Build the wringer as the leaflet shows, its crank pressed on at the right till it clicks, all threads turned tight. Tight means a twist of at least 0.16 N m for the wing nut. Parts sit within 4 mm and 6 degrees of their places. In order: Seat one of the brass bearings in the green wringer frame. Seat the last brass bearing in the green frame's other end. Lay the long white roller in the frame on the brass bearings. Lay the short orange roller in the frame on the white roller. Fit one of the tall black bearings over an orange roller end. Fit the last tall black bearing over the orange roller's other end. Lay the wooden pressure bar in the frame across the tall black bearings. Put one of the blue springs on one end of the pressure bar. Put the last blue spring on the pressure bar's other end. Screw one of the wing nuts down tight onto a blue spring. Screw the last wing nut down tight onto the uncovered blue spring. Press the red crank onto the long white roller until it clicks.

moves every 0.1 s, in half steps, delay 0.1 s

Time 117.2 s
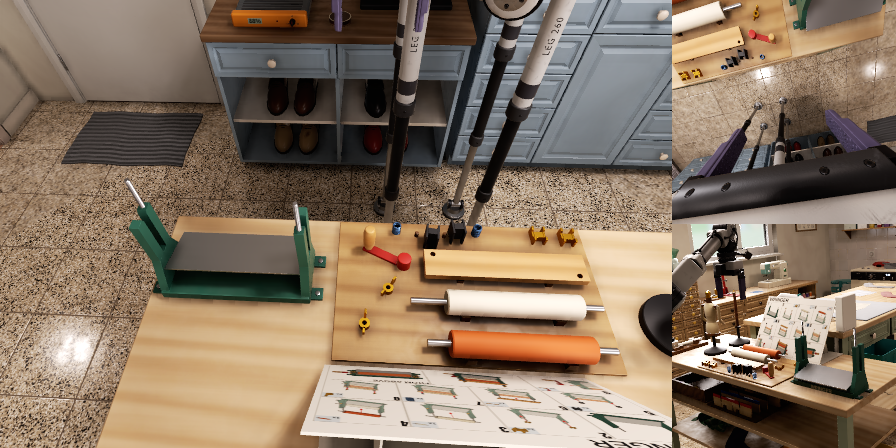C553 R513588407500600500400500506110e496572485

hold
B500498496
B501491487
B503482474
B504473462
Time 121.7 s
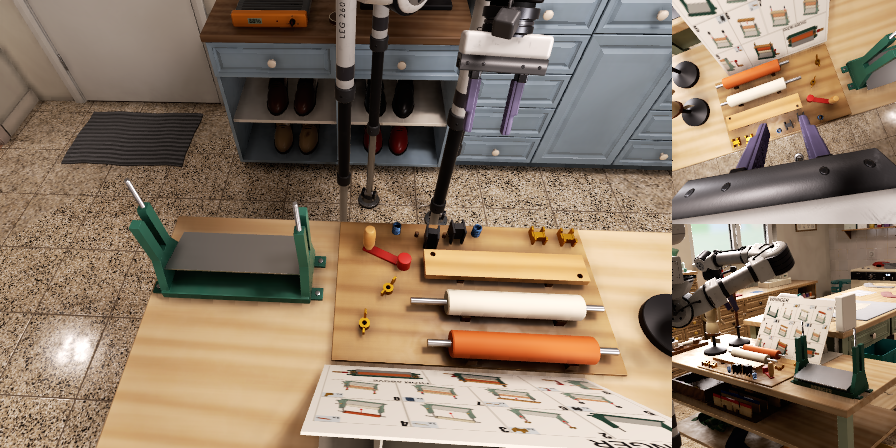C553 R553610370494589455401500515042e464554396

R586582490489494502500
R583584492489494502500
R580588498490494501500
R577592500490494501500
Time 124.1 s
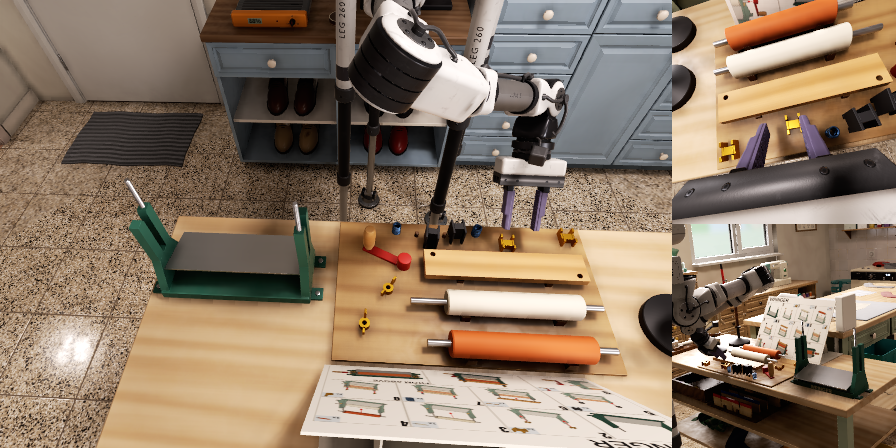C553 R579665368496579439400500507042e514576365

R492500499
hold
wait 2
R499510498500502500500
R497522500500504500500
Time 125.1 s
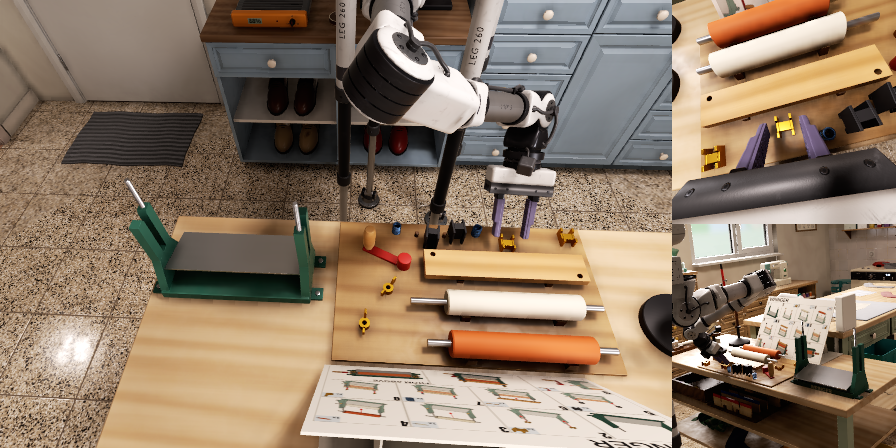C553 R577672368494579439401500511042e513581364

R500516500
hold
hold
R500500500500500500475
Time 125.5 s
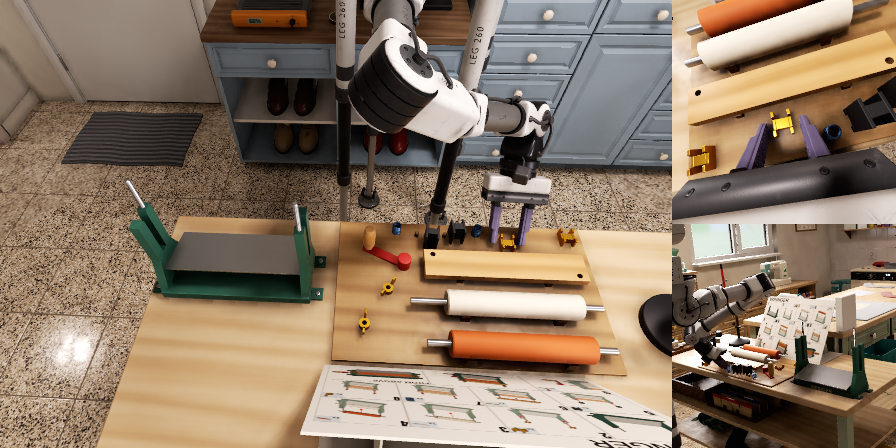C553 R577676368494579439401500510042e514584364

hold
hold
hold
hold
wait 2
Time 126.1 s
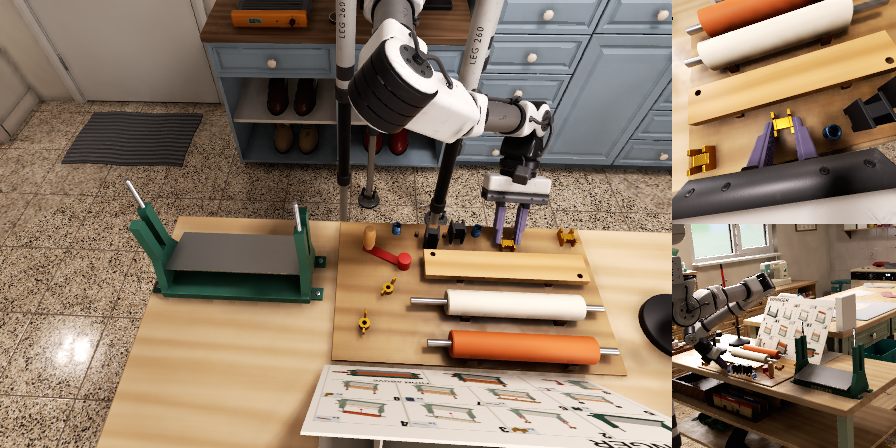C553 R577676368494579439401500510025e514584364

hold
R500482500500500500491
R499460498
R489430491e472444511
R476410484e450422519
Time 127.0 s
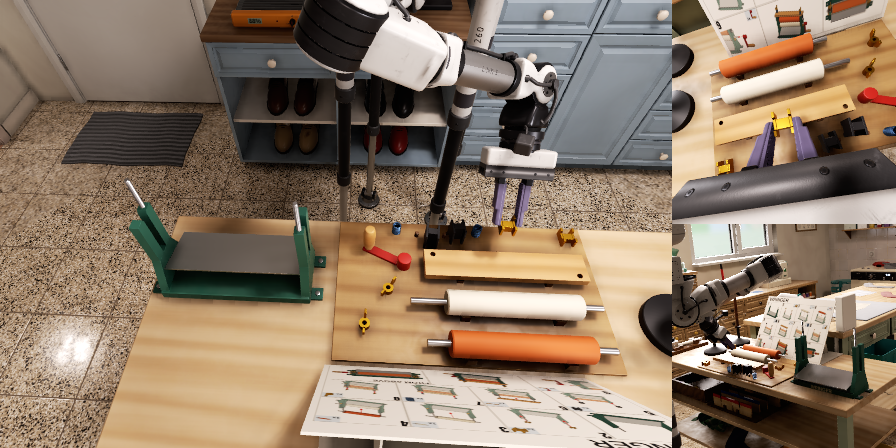C553 R568652361494579439401500510025e498566370

R424420452e374480571
R423422453e385488578
R418424457500498500500e393496587
R412428462
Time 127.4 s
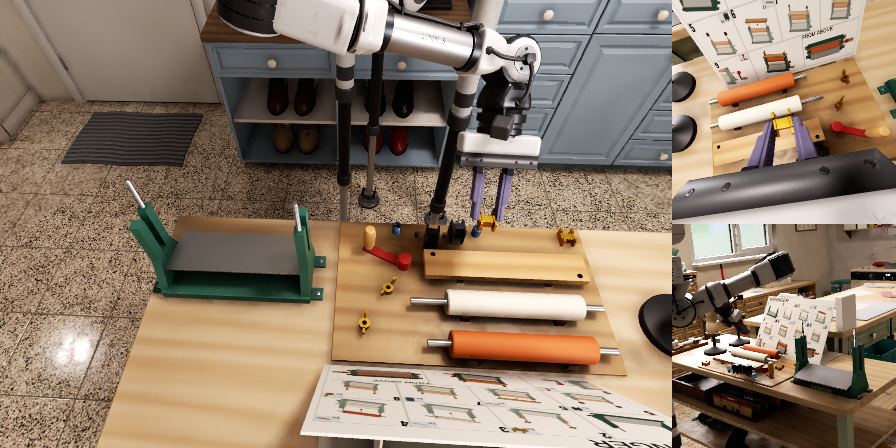C553 R553636352494579439400500510025e473562385

R404434471
R398442479
R392452490498498501500e422492625
R388462499e432498630
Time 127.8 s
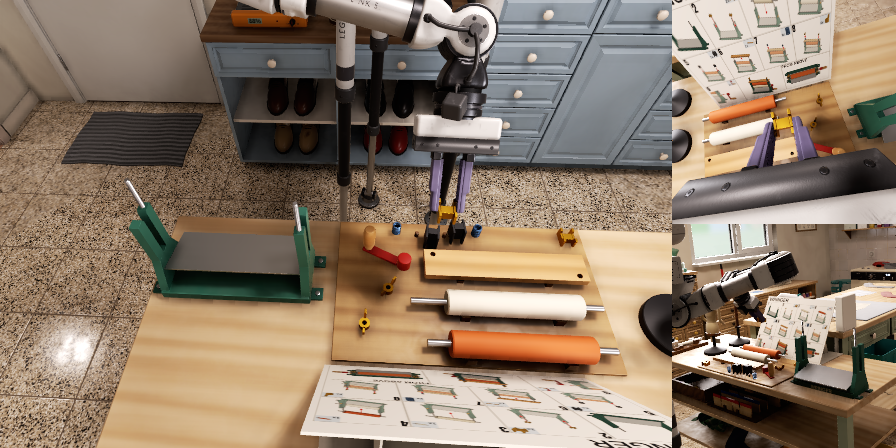C553 R533623346495579439400501509025e453561406

R386474511e440506636
R384486521500498500500e451518642
R383496529e460526647
R384502534e473532644
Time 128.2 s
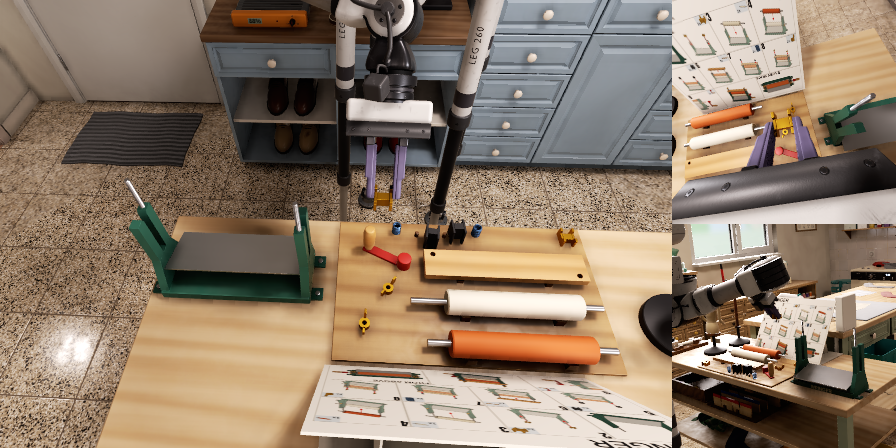C553 R510618349496579439400501507025e440562434

R387506534501500502500e484532635
R390514531501498502500e495536623
R408536519e499540588
R432556503e496544551
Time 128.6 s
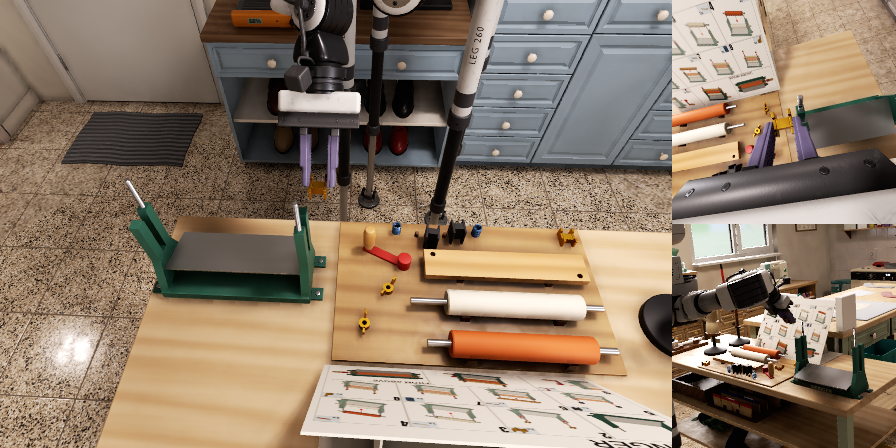C553 R488620355497579439400501506025e436569462

R464556489e494538508
R484542482e494524487
R497524487
hold
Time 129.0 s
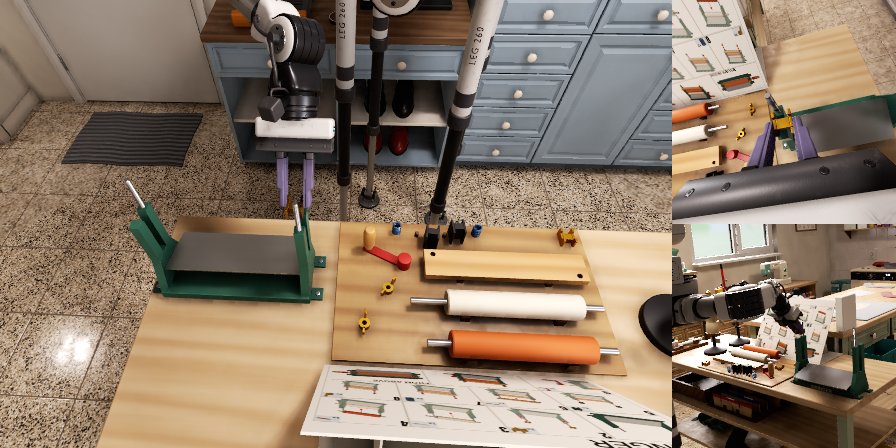C553 R481630353497579439400501506025e436577466

hold
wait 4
R502500499
R503500497
R505502496
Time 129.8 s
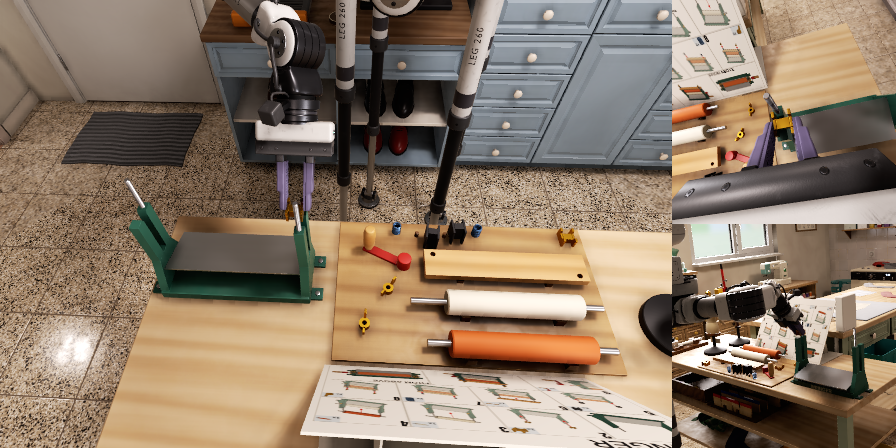C553 R481630353497579439400500506025e435577465

R505504496
R503506495
R505506493500498500500
R506508495
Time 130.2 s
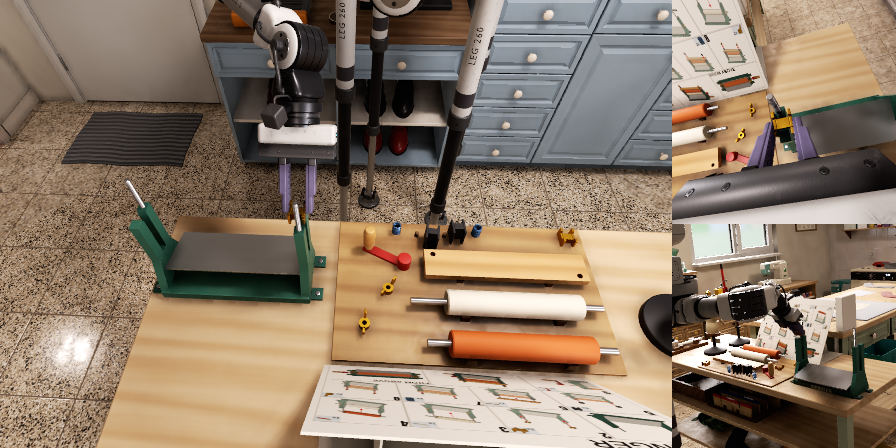C553 R482631352497579439400500506025e435578464

R505508496
R502508499
R500508500
R500508500
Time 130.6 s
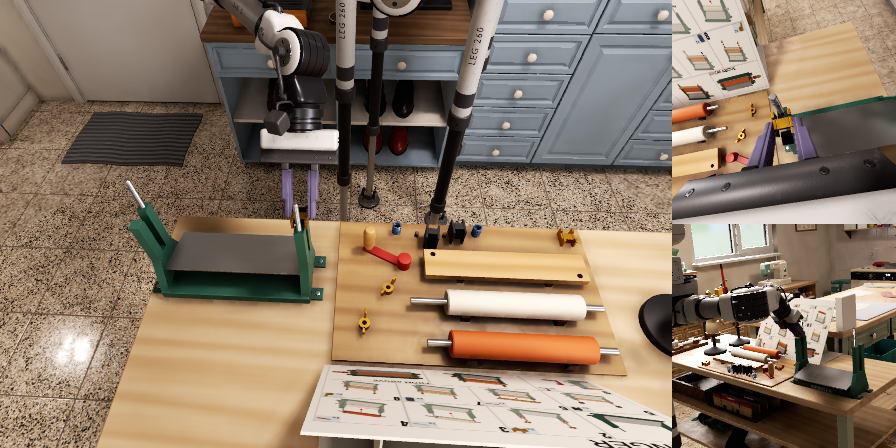C553 R483633351497579439400500505025e435579462

R500508500
hold
hold
hold
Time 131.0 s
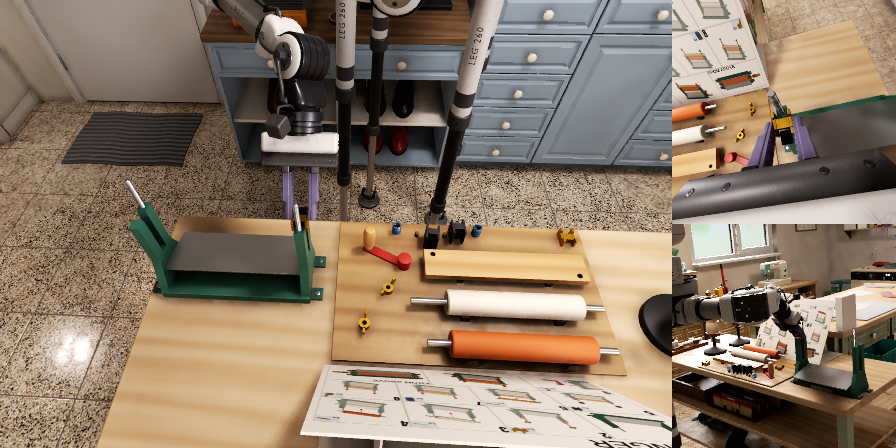C553 R483634351497579439400501505025e435580462

hold
R500512500
R500526500
R499546498499500498500
R497560500e499538498
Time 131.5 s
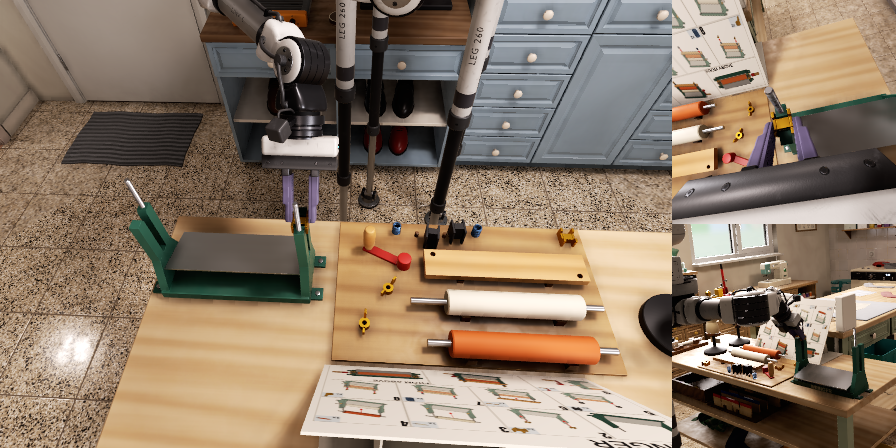C553 R483637351497579439400500505025e435582462

R497568500e497542500
R498566501
R498554501
R498542501
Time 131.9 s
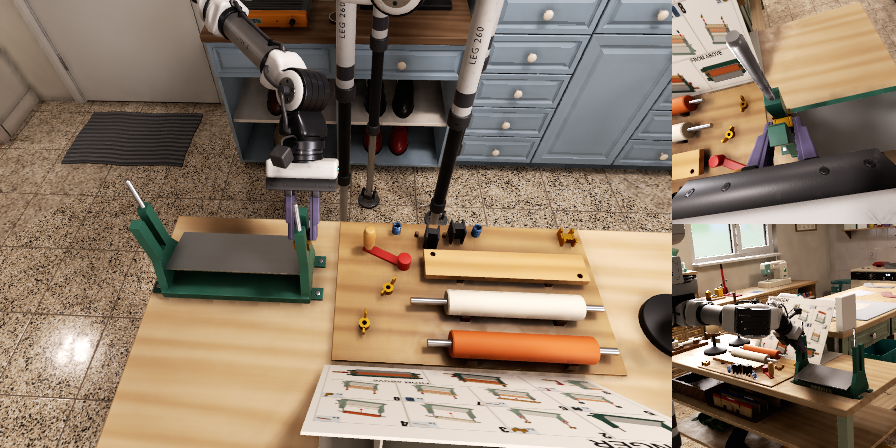C553 R483649351498578438400501505025e434591462

R497530500
R497524500
hold
hold
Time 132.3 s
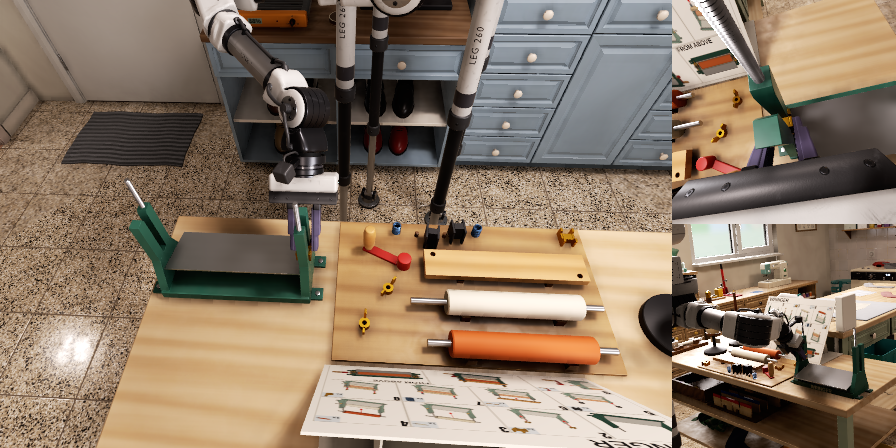C553 R483656351498579438400502505025e434596462

R498502501
hold
R497502500500500500511
hold
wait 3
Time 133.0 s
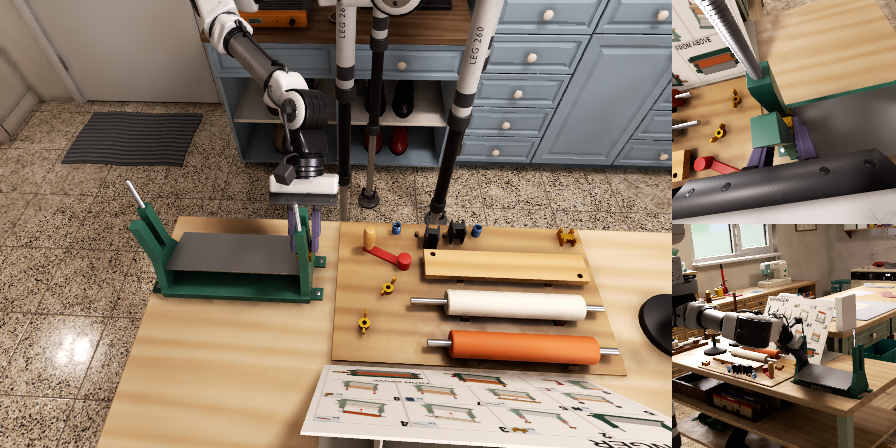C553 R483657351498578438400501505025e435597462

R500500500
hold
hold
hold
R502492514506500500500e498478501
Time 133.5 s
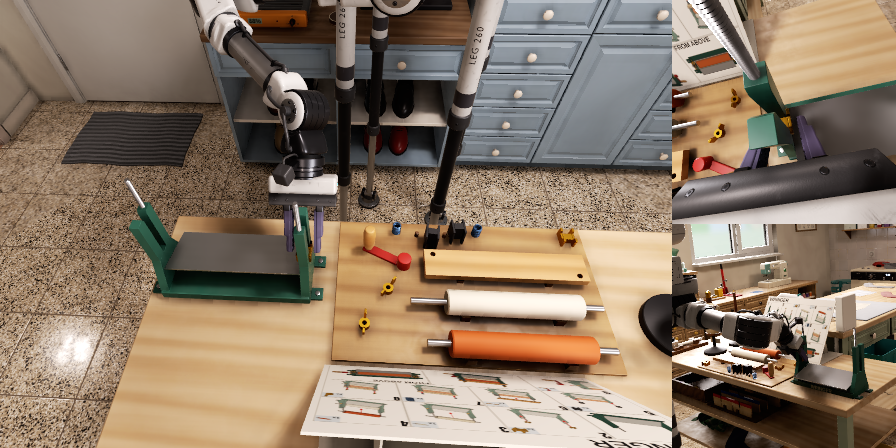C553 R482657351498578438400501505036e435597462

R503482531511500501500e498456507
R504466554521500500500
R510460567530500498506
R523466557537500497500
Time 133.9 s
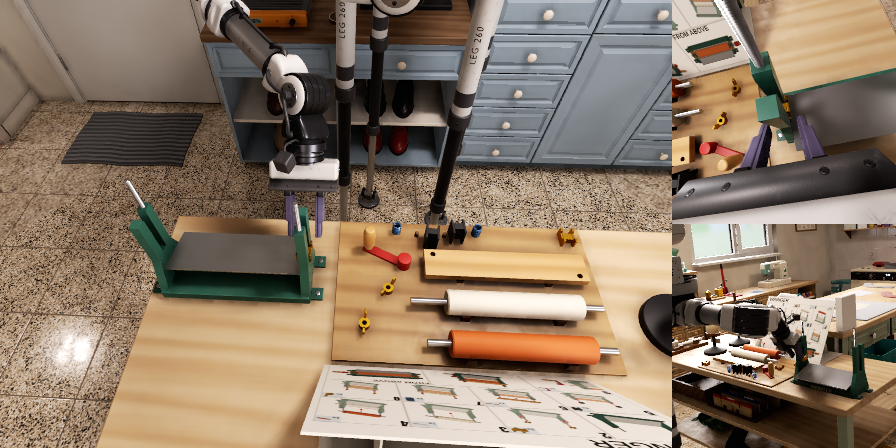C553 R483652359498584446400501505036e434589464

R541478536543500498500e504426428
R565488521546500498500e506440390
R584494515544500496500e511456375
R600498515537500497500e517474372
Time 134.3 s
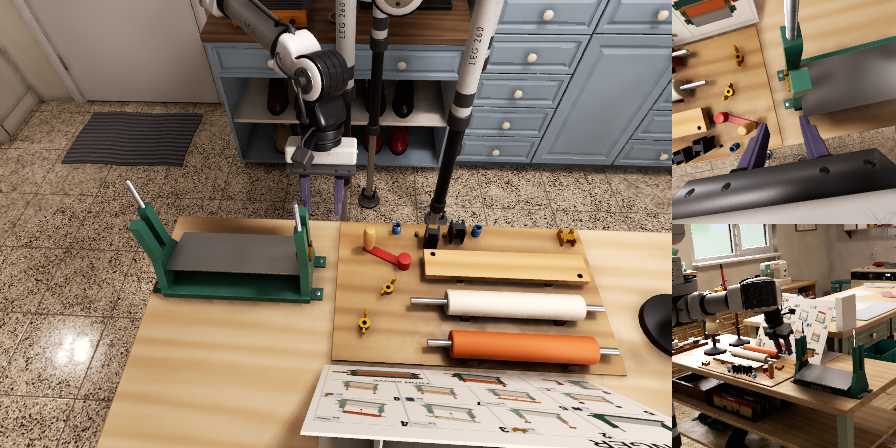C553 R492648367499596473400500506042e435574453

R610500514528500499500e525486370
R615502512518500500500e532498375
R617506510513500500500e539502380
R616508509e548504385
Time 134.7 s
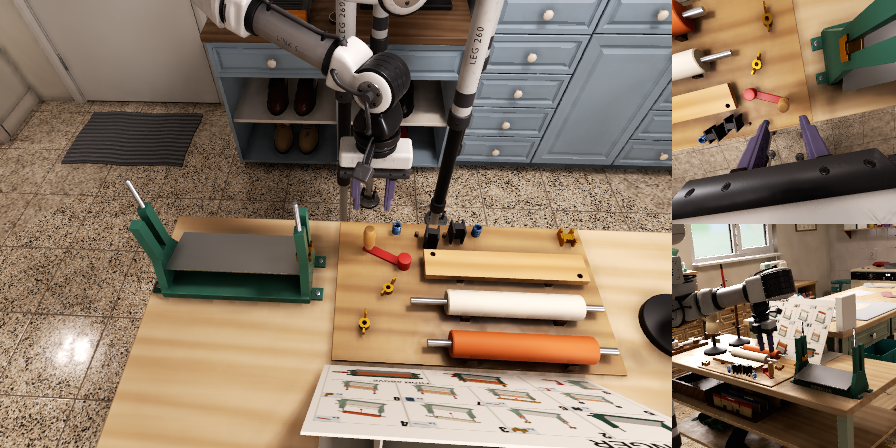C553 R514648369499600491400500506042e440570427

R614508507504500499500e557504388
R614510507502500499500e563508393
R614510507499500498500e572510396
R614512507494500500500e580510400
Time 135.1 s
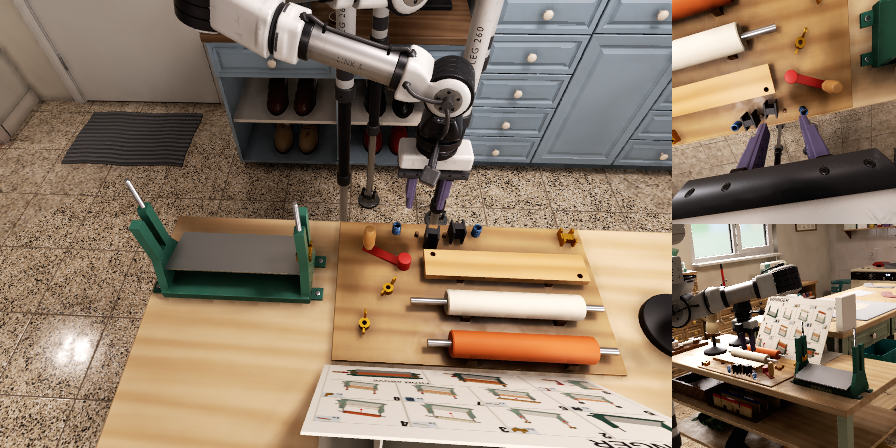C553 R537650371499600494400500506042e452571403

R615510504490500501500e591506403
R615512504486498499500e600506411
R613514503482498500500e608506417
R612514501477500501500e619506424
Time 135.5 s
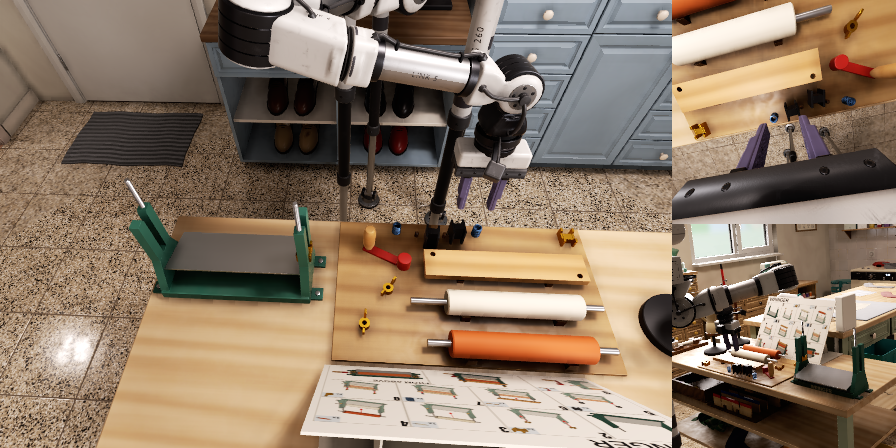C553 R560653372499599486400500505042e470573383

R613514500473500499500e630504433
R613514500466500500500
R611514500462500501500
R605514499459500501500
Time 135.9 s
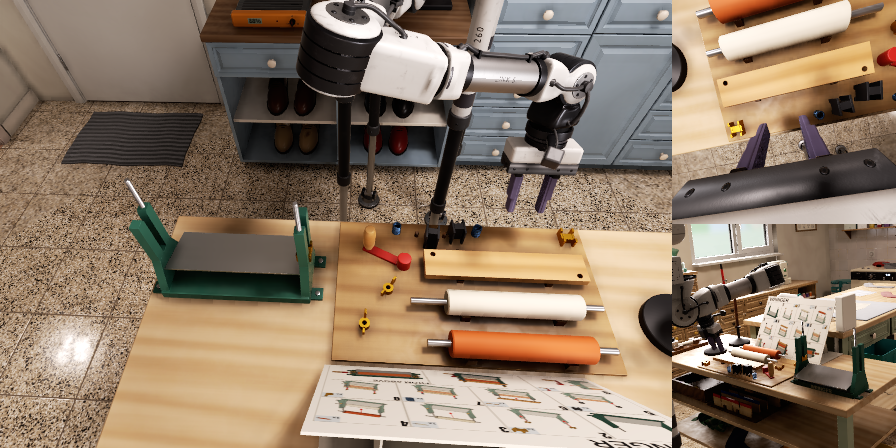C553 R583656372498594466400500506042e497574369

R597516499456500501500e656512482
R588522498456500501500e651516494
R578530499459498501500e640526506
R551536498472498501500e594532509
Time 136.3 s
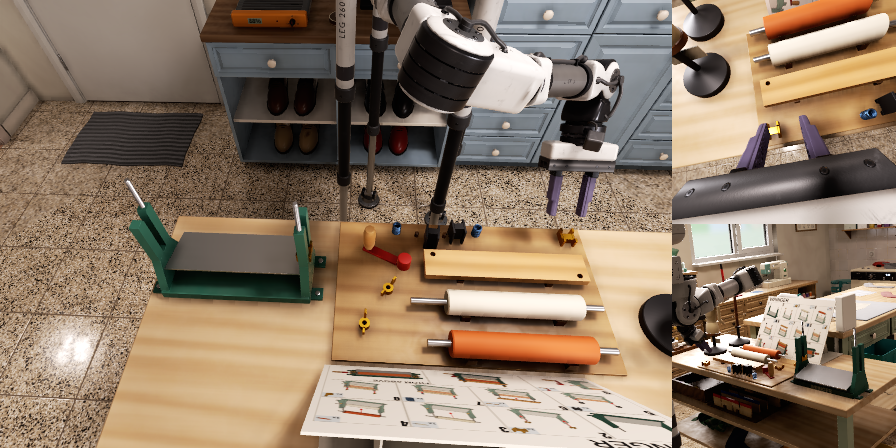C553 R602660371497580440400500506042e529577364

R524534500486500502500e553528507
R507520499
hold
R500502500
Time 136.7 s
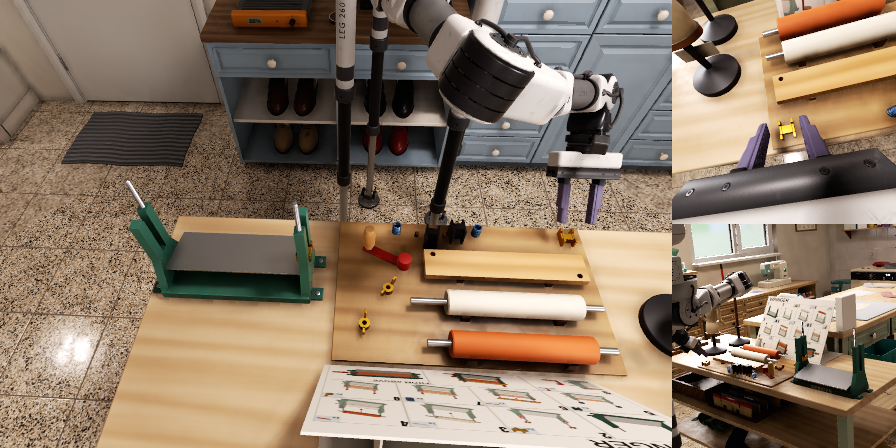C553 R607665371496573432400500506042e543582366

hold
hold
R498510501
R498524501499498498500
R500538500
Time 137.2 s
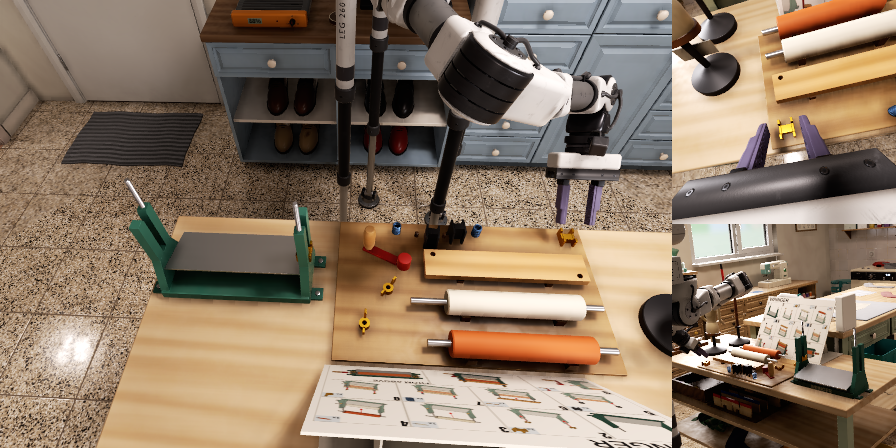C553 R607667371496573432400500505042e543582366

R499544498e508524501
R500542500
R500532500
R500516500
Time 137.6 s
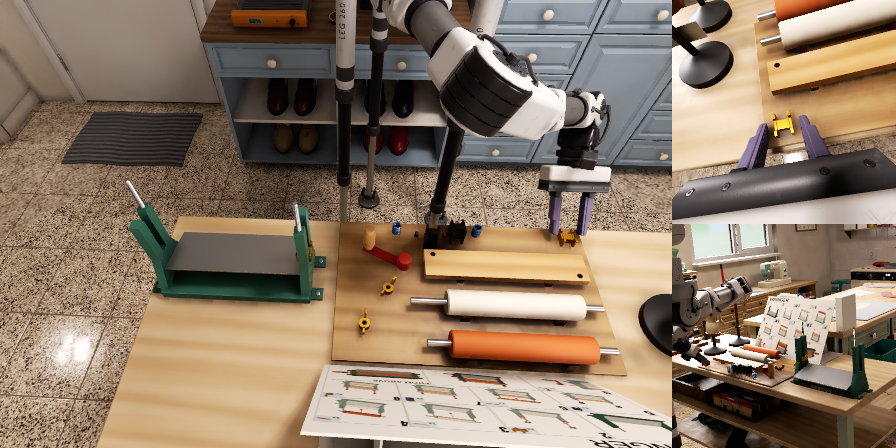C553 R607675371497573432400501505042e544587366

R498506501
hold
R500500500500500500475
hold
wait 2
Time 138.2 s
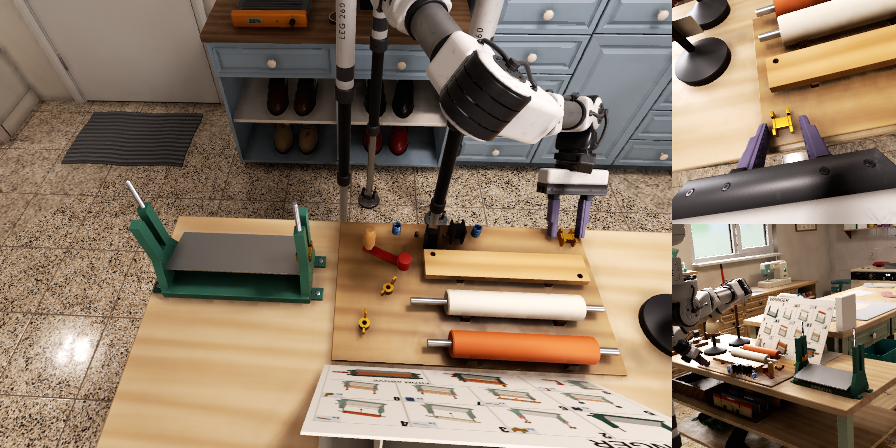C553 R607676371497573432400501505042e544589366

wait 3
R500500500500500500491
hold
hold
R500484500
R499464498e490474498
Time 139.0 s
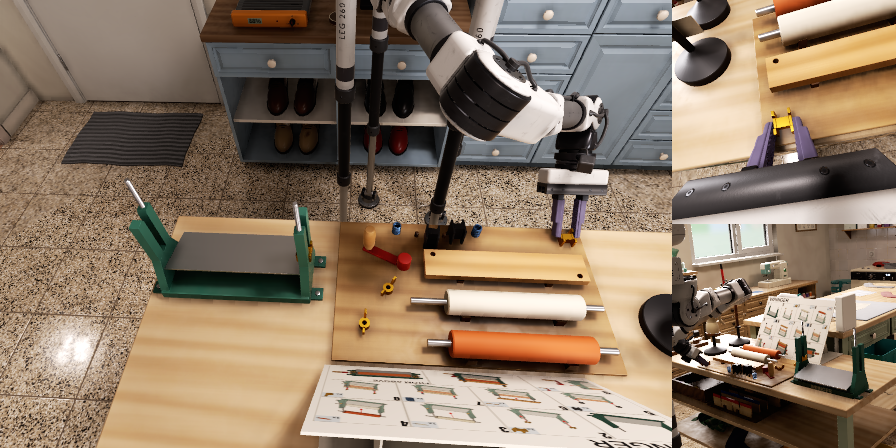C553 R607676371497573432400501505025e544589366

R488434492e472448495
R473414484e455434497
R450412472e425428496
R433420462e405430500
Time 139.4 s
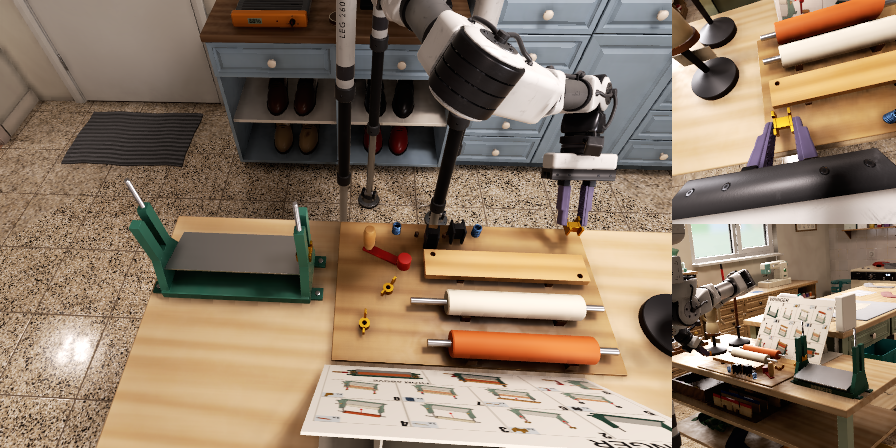C553 R603662369498573432400501504025e539580365

R420430456500500500500e387432507
R413438454e384434518
R410440453e372456523
R410442456e364476529
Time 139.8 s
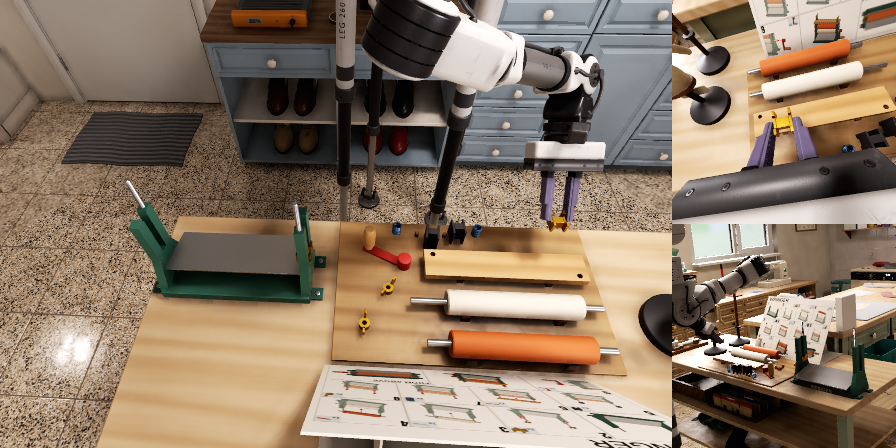C553 R587648360498573432400501504025e518566367

R407446459e358498537
R402446460e360498552
R401448461e366492565
R401448464e368508574
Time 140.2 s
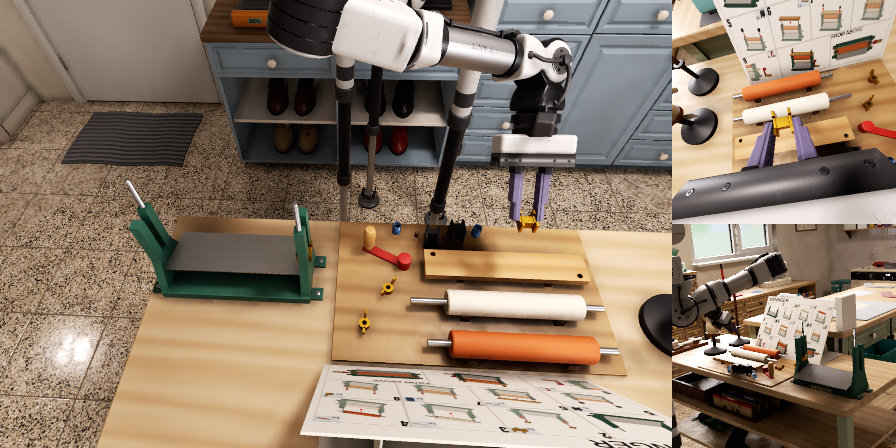C553 R568637352498574432400501504025e489564374

R399452468e379508583
R396454471500502500500e389494595
R394456472e404478606
R394456475
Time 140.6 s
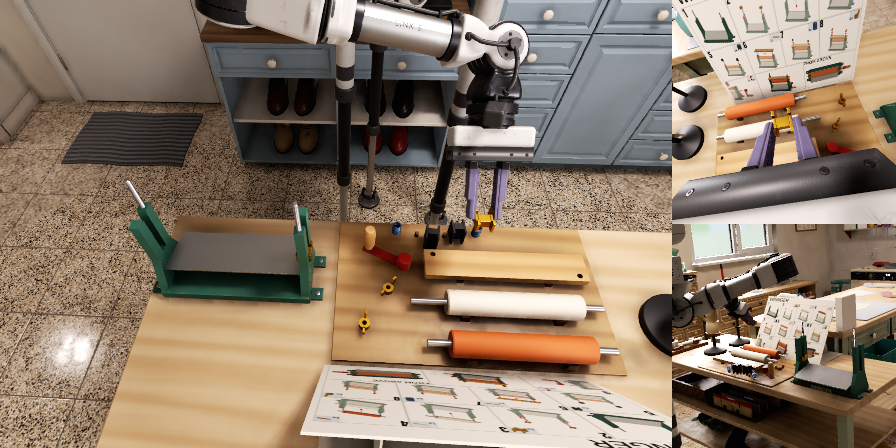C553 R548627346498574432400501505025e464563391

R393460476
R391462480e433494618
R389464482e446494618
R389466484e456498614
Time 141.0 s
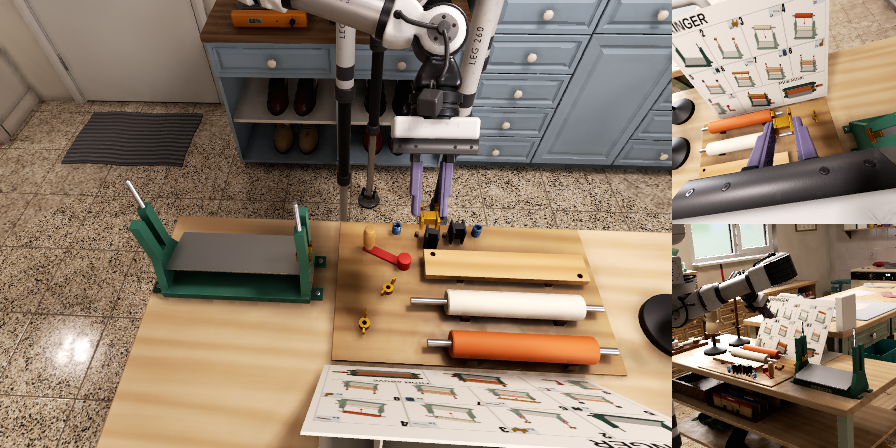C553 R526619341498574432400501505025e447561415

R389470487e465504609
R386472490
R387474494
R385476496e486514588
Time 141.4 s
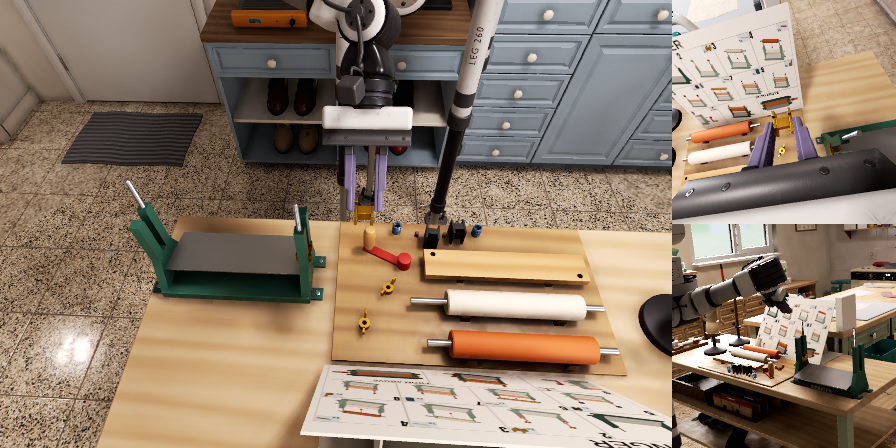C553 R503613339498573432400502505025e440562438

R387480497e492510580
R385482501
R386486506
R386488508501500502500e498520559
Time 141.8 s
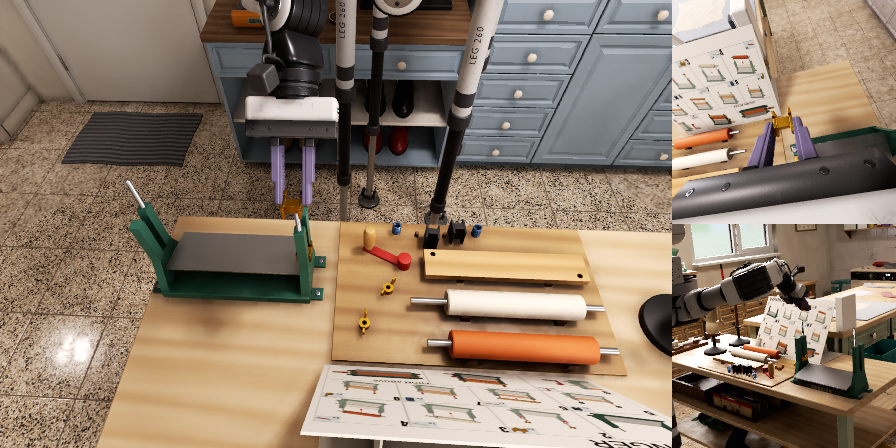C553 R480609338498573432400502505025e437565455

R386492511e500520552
R385496517e502522551
R386502521e502528546
R386504524e501534541
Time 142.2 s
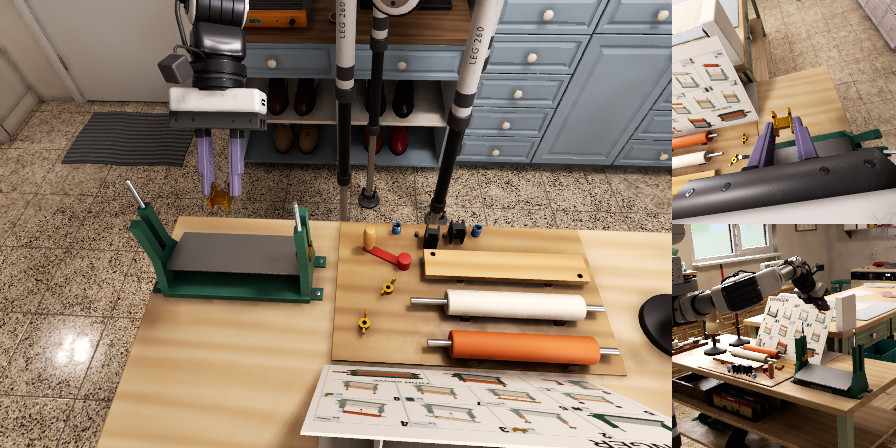C553 R457608341498574432400501505025e437570467

R389510527e501536538
R390514531e502538533
R392520534e503536531
R398526538e503538529
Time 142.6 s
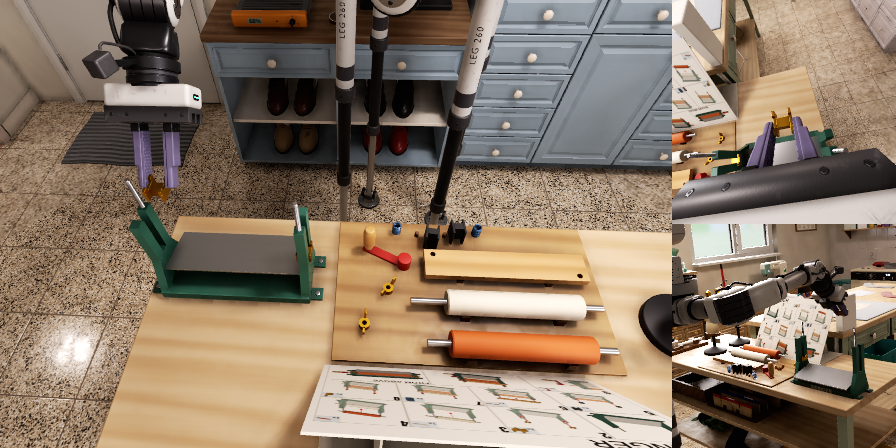C553 R434610346497573432400501505025e437577475

R415542533e503542521
R438558527e502542514
R466572516e502540511
R488576510
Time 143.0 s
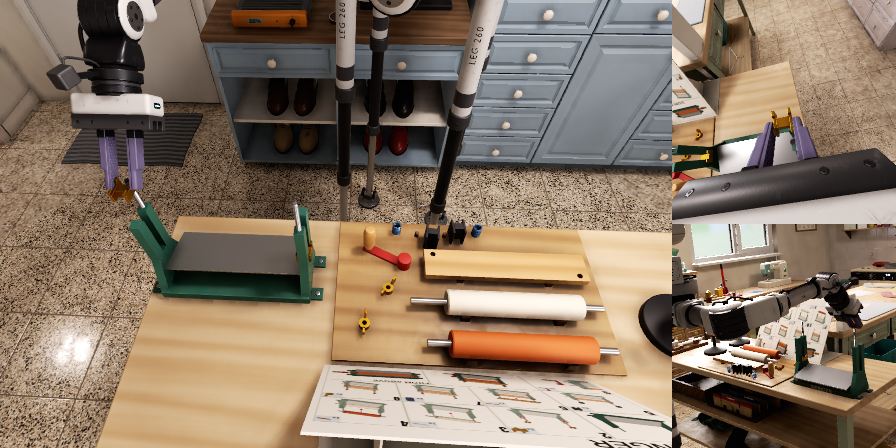C553 R418619352497573432400501505025e438586480

R500566506
R500548503
R501526502
hold
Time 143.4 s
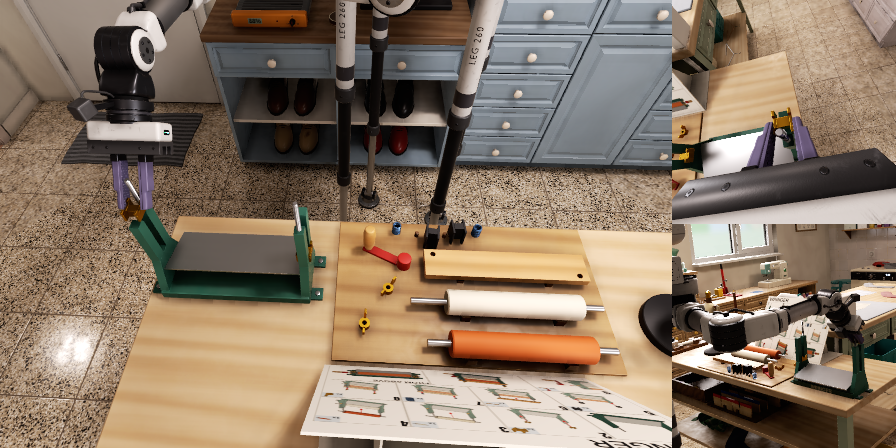C553 R418631353497573432400501505025e438593482

hold
hold
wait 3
R498500501
R497502503499500498500
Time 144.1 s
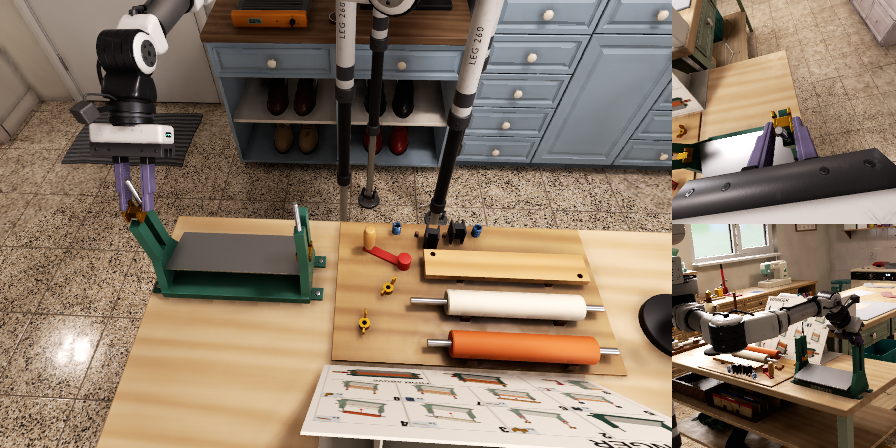C553 R418632353497573432400501505025e438594482

R498504504
R500506503
R501508502
R500508500
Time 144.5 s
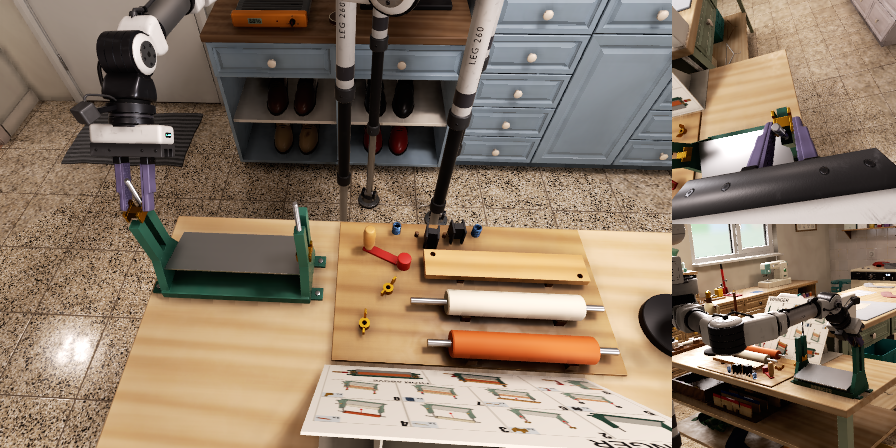C553 R417633354498573432400501505025e439595482

R500508500
R500506500
Re500496500
hold
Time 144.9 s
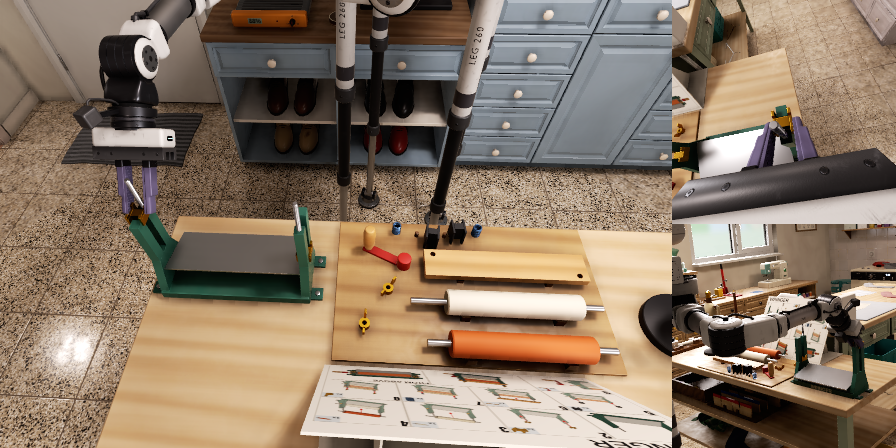C553 R418634354498573432400501505025e439596482

hold
hold
R500512500
R500526500
R500546500498502501500
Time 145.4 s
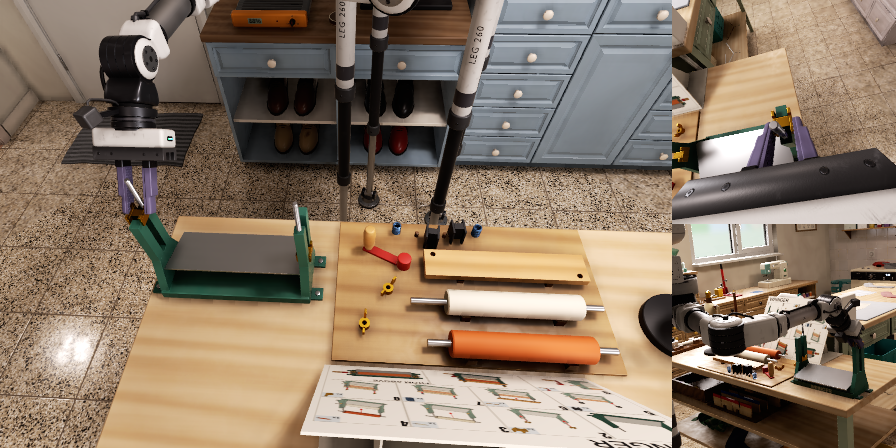C553 R417635354498573432400501505025e439596482

R500560500e503526500
R500568500e504530502
R500566500e504532499
R500554500e504530499
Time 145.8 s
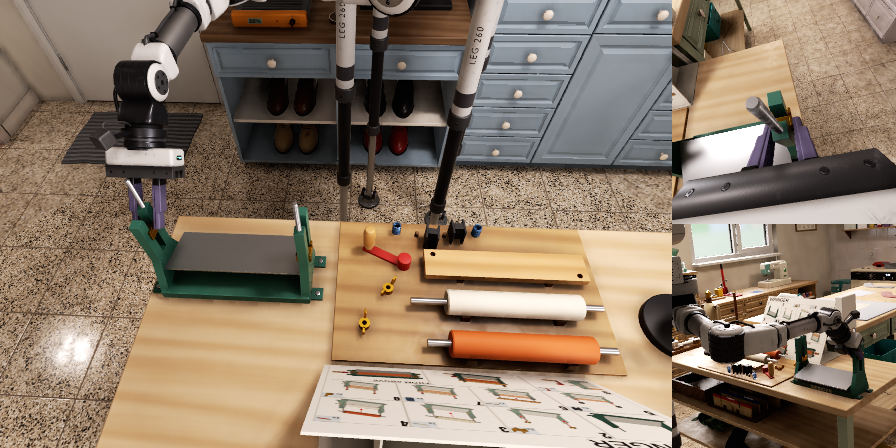C553 R417646354497572431400501506025e439601483

R500542500e503522497
R500530500e502516496
R500522500e502510499
R500512500
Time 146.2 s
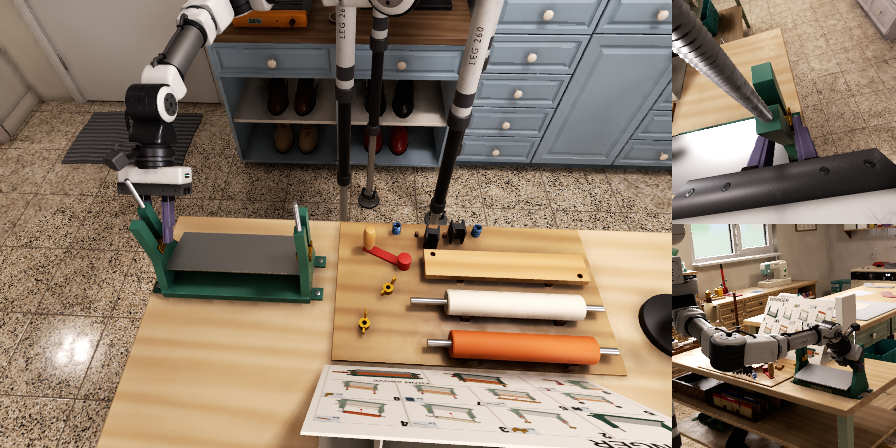C553 R417655354497572431400501506025e440606482

hold
hold
R500502500500500500511
hold
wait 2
